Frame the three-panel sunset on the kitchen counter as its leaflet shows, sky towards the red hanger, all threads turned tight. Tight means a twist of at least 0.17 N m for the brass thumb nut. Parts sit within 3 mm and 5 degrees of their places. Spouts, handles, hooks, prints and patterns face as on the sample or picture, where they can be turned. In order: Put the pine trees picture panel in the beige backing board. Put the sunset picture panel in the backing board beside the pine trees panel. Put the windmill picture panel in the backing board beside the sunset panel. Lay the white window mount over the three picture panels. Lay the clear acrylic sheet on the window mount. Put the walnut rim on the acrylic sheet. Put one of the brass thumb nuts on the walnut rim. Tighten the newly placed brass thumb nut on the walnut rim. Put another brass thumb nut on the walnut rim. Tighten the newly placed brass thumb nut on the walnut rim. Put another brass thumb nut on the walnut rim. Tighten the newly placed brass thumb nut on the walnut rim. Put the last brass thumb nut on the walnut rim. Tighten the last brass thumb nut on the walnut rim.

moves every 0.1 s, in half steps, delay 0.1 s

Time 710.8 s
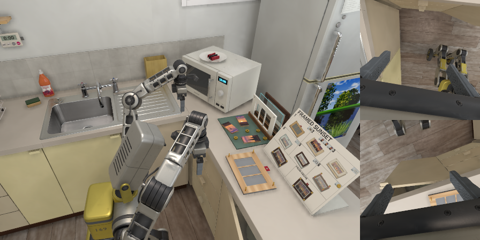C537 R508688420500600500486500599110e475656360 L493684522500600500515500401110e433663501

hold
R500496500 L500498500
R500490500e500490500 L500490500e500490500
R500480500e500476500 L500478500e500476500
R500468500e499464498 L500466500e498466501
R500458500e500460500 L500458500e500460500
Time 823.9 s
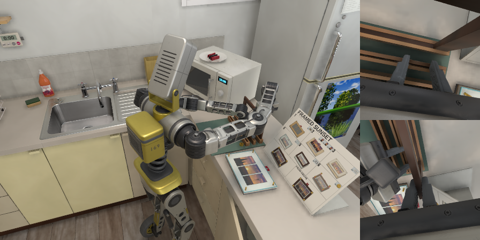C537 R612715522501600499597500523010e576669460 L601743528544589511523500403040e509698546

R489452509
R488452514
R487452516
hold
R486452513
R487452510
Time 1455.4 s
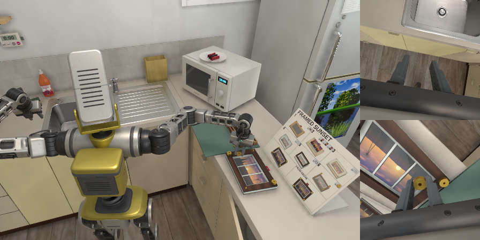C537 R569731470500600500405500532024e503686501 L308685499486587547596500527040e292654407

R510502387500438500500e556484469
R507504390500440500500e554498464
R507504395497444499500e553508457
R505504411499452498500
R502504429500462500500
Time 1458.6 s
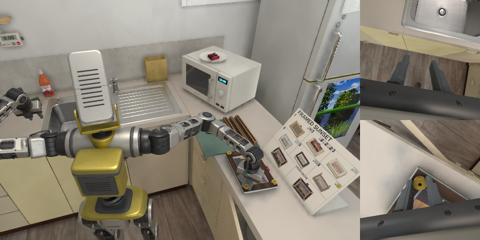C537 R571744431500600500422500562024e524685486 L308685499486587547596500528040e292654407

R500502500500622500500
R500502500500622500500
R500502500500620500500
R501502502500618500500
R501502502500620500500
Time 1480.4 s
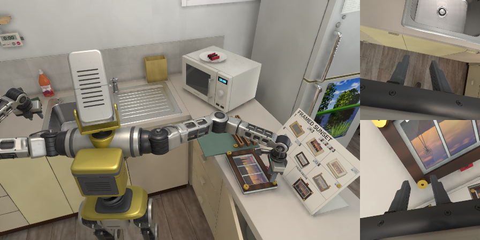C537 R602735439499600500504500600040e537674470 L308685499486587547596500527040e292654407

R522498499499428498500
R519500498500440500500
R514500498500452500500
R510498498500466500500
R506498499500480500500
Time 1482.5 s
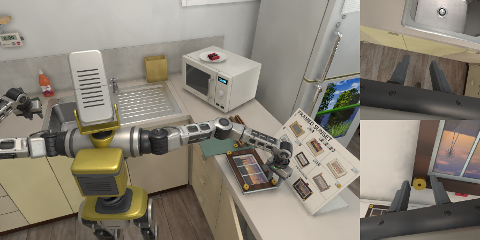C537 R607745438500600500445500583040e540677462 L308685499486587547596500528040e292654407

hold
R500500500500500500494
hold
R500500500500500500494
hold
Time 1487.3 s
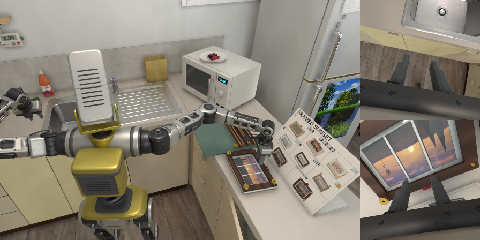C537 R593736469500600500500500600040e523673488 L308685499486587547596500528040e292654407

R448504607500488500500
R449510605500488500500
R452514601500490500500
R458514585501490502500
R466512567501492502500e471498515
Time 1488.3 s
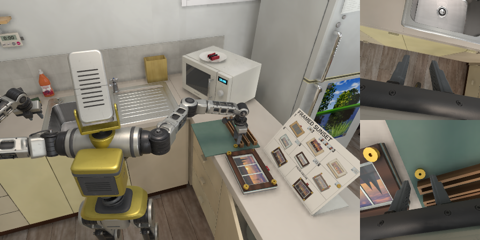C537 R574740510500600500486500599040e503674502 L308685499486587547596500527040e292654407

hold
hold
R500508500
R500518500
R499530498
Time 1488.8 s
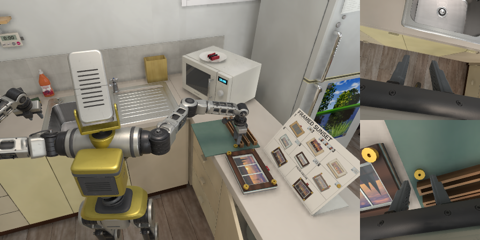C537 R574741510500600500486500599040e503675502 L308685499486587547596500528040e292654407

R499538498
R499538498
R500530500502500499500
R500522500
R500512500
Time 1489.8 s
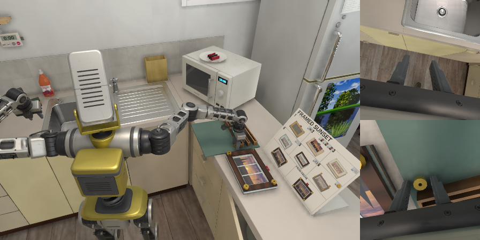C537 R574751509500600500486500599040e504681502 L308685499486587547596500527040e292654407

R500500500500500500494
hold
R500500500500500500494
hold
R500500500500500500494
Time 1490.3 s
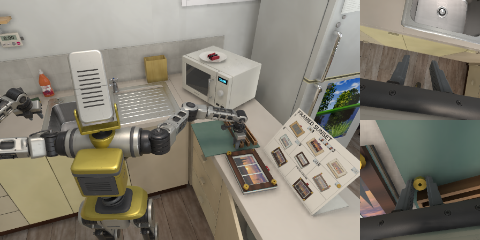C537 R574751509500600500486500599024e504681502 L308685499486587547596500527040e292654407

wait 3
R500494500
R500488500500498500500
R500480500500494500500
R500470500500486500500
R503462501500474500500
R504456500500460500500e503474501
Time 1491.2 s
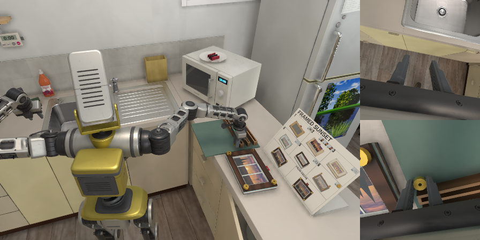C537 R574747509500600501481499598024e503679502 L308685499486587547596500528040e292654407

R507458497498444501500e504472498
R511462495500432500500e507476497
R515468494500424500500e508482494
R516474491500422500500e515486494
R519482488500422500500e516490491
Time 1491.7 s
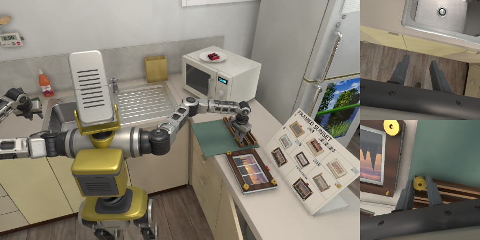C537 R576736509500600500432500574024e505672501 L308685499486587547596500528040e292655407

R520488487500422500500e521494489
R524490485499422498500e521496489
R525494483499420498500e520498487
R527498482500420500500e525496483
R527500482500420500500
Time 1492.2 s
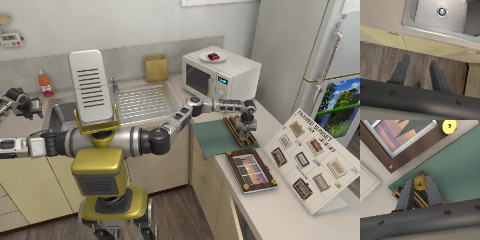C537 R582733505500600500400500509024e510671498 L308685499486587547596500527040e292654407

R527502482500422500500
R527504482500422500500
R527502482500420500500
R527500482499420498500
R525498483501422497500e524496481
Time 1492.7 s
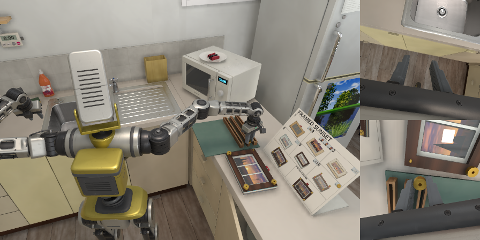C537 R589733500499600500421500439024e518671493 L308685499486587547596500527040e292654407

R524496485502426499500e525492478 Le500500500
R521496489500438500500
R514496492500450500500
R509494496500466500500
R507496495500480500500
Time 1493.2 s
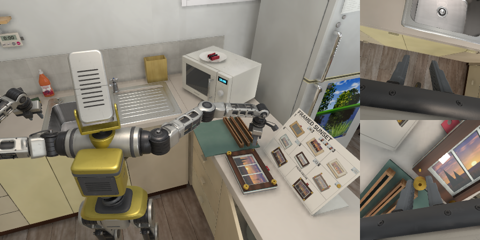C537 R595732496500600500471500404024e524671488 L308685499486587547596500528040e292654407

R503498497500490500500
hold
hold
R499510503
R499522503
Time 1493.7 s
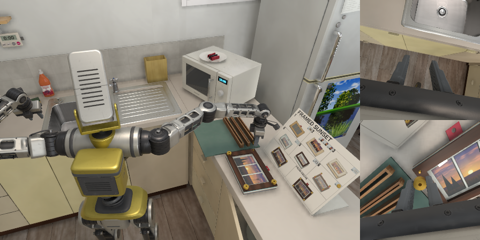C537 R596732495500600500481500402024e525671487 L308685499486587547596500527040e292654407

R500536500
R500544500
R500538500
R500526500
R500516500
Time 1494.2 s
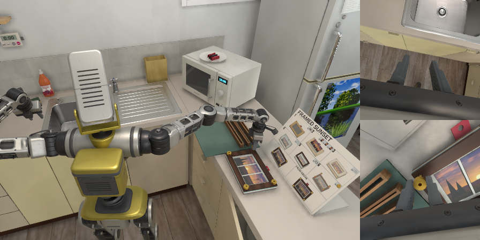C537 R596741496500600500481500402024e525676486 L308685499486587547596500527040e292654407

R500512500
R500510500
R500508500
R500504500
hold
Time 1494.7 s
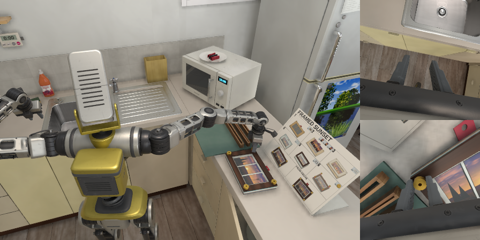C537 R596744495500600500481500402024e525678485 L308685499486587547596500527040e292654407

hold
R500502500500530500500
R500502500500564500500e498494501
R500502500500592500500
R500502500500610500500
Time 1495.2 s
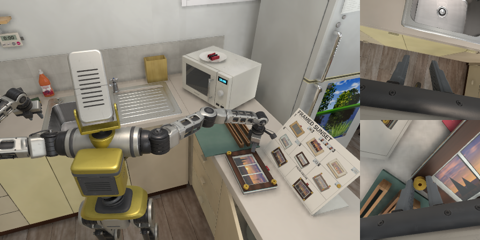C537 R596744495500600500451500413024e525678485 L308685499486587547596500527040e292654407

R500502500500618500500
R500502500500620500500
R500502500500618500500e504498500
R500502500500618500500
R500502500500620500500
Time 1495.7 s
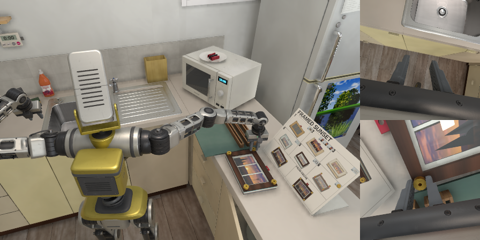C537 R596744495500600500400500503024e525678486 L308685499486587547596500528040e292654407

R500502500500620500500
R500502500500620500500e502498499
R500502500500618500500
R500502500500618500500
R500500500500620500500
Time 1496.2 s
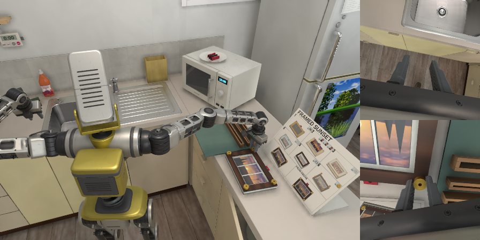C537 R596744495500600500459500591024e525678486 L308685499486587547596500527040e292654407

R500500500500620500500e500498500
R500500500500620500500
R500500500500618500500
R500500500500618500500
R500500500500620500500e502496499
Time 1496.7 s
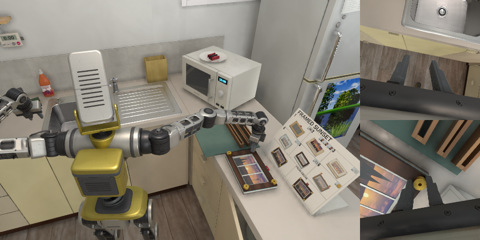C537 R596744496500600500563500577024e525679486 L308685499486587547596500528040e292654407

R500500500500620500500
R500500500500618500500
R500500500500618500500
R500500500500620500500e500498500
R500500500500620500500
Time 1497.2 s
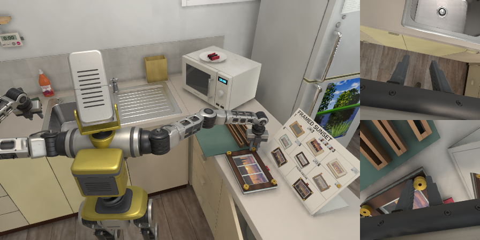C537 R596744496500600500597500477024e525679485 L308685499486587547596500527040e292654407

R500500500500618500500
R500500500500616500500
R500498500500602500500e498496501
R498498501500578500500
R499498503500542500500e498490501
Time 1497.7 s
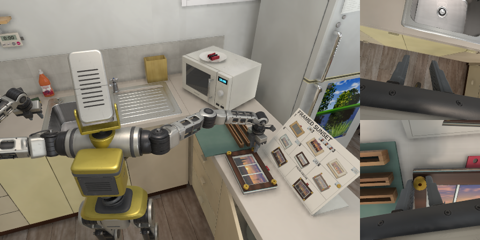C537 R596744496500600500532500405024e525679485 L308685499486587547596500527040e292654407

R499498503500510500511
R499498503500476500500
R498500501500444500500
R500502500500414500500
R499500498500394500500e498496501
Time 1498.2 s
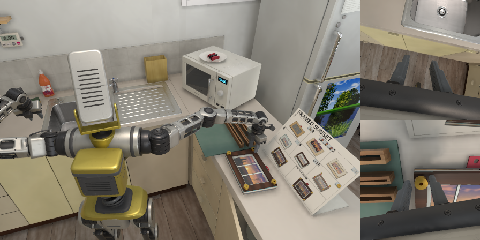C537 R595744496500600500547500412035e525678486 L308685499486587547596500527040e292654407

R499500498500386500500
R500500500500382500500
R500500500500382500500e502494499
R500500500500382500500
R500500500500382500500
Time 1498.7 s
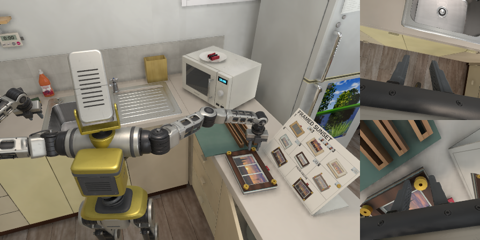C537 R595744496500600500600500499035e525678486 L308685499486587547596500528040e292654407

R500500500500382500500
R500500500500384500500e500494500
R500500500502384499500
R499500498500382500500
R500500500500382500500
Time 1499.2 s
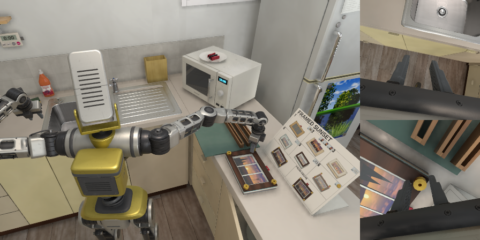C537 R596744496500600501546500589035e525677486 L308685499486587547596500527040e292654407

R501500502500382500500e499494498
R502500499500382500500
R500500500500382500500
R499500498499382498500
R500500500500384500500e500492500
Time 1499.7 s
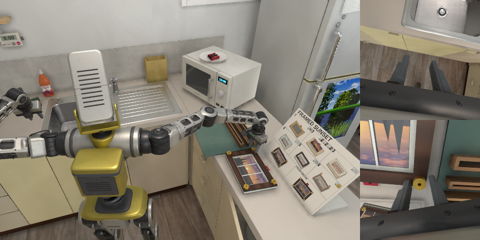C537 R596744496500600500441500581035e525677485 L308685499486587547596500527040e292654407

R500500500500384500500 Le500502500
R500498500500382500500
R500500500500382500500
R500502500500382500500
R501500502500382500500
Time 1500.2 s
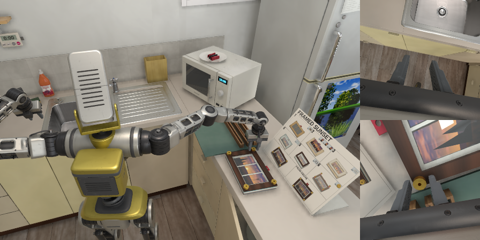C537 R596744496500600500401500485035e526675485 L308685499486587547596500527040e292654407

R500500500499382498500
R500500500499386498494
R500500500500406500500e504494498
R500500500500428500494
R500498500502460499500
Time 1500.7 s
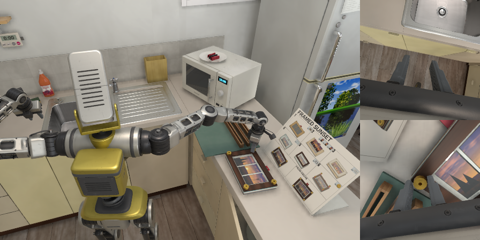C537 R596744496500600500458500409024e526675485 L308685499486587547596500528040e292654407

R501498502500486500494
hold
hold
R500500500500528500500
R500500500500558500500
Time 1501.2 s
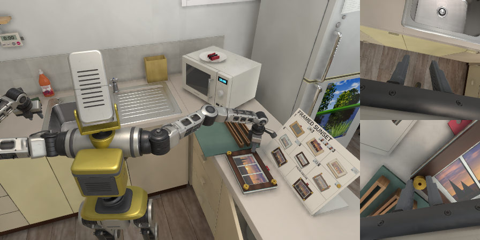C537 R596744496500600500467500406024e526675485 L308685499486587547596500527040e292654407

R500500500500588500500
R500500500500608500500e500498500
R500500500500616500500
R498500501500616500500
R497500499500618500500
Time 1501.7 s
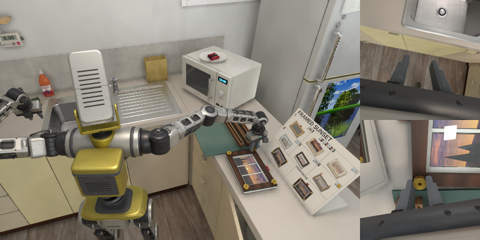C537 R596744496500600500405500468024e526675485 L308685499486587547596500527040e292654407

R497500499500618500500e501500502
R497500499500618500500
R497500499500618500500
R497500499501618502500
R498500501501618502500e499500498
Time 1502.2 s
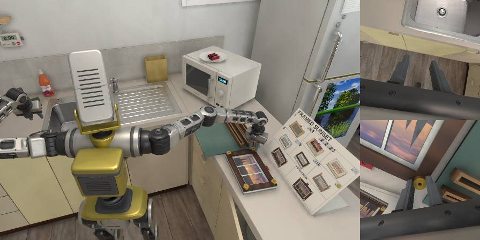C537 R596744496500600500429500570024e525676486 L308685499486587547596500527040e292654407

R498500501500618500500
R498500501500618500500
R498500501501618502500e501498497
R498500501501618502500
R499500503500618500500
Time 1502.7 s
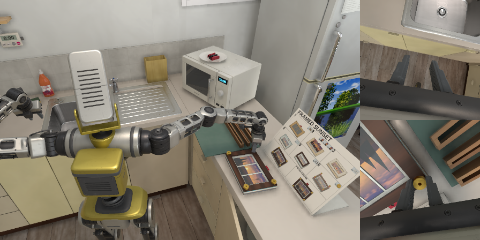C537 R596744496500600500530500595024e525677486 L308685499486587547596500527040e292654407

R499500503500618500500
R499500503502618499500e499498503
R499500503502618499500
R500500504500618500500
R502500504500618500500
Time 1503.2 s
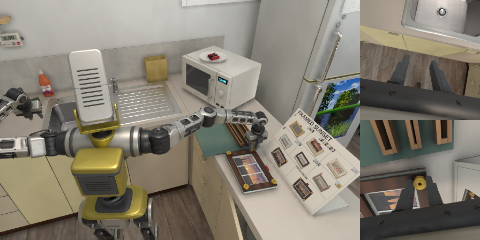C537 R595744495500600500599500516024e525677486 L308685499486587547596500527040e292653407

R502500504502618499500e504498500
R501500502502618499500
R503500501502618499500
R503500501500614500500
R503500501500596500500e501496497
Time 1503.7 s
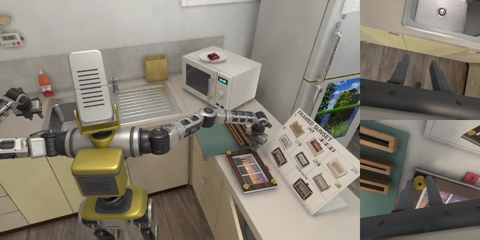C537 R595744496500600500559500419024e525678486 L308685499486587547596500528040e292654407

R501500502500570500500
R500500500502538499500
R500500500502508499511
R500500500500474500500
R500500500500444500500
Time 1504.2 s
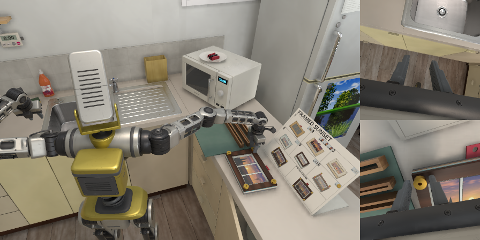C537 R595745496500600500523500403035e525678486 L308685499486587547596500528040e292654407

R502500499500416500500
R502500499500394500500
R500500500500384500500e497496499
R500500500499382498500
R500500500502382499500
